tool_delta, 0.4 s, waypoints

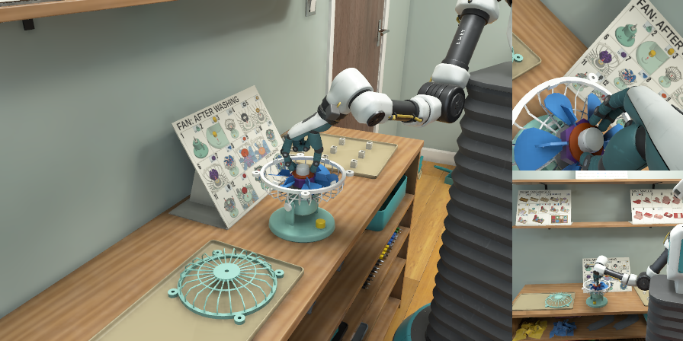R 102 460 1048, 1 100 0, -94 0 35, 36, tips 15 21 125, 24 72 125, 6 72 125, -10 40 66, -22 39 60. Base. Camera 627, -1 41 91, 100 2 0

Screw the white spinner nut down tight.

R500500500499500403501t500500500i500500500m500500500r500500500l500500500 B500500500
